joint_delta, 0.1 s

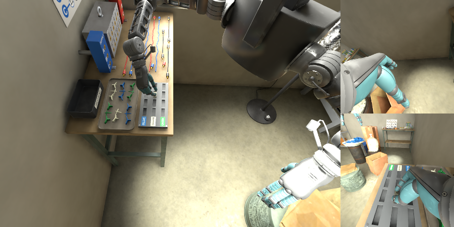R joints 84 70 -99 111 117 -44 -5, 452 -187 40, -37 36 -86, 75 65 -6, 6, tips 15 32 125, 16 62 126, 6 44 71, -10 40 65. L joints -10 70 32 132 69 -88 30, 424 394 187, 0 0 -100, -100 0 0, 96, tips 15 12 123, 21 -106 124, 4 -106 125, -13 -107 122. Torso joints 254. Camera 731 234 700, -35 -36 -87, -78 62 5

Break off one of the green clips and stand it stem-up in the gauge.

R520496516483492474504499t500500500i500500500m500500501r500500500 L500501499499500501500500
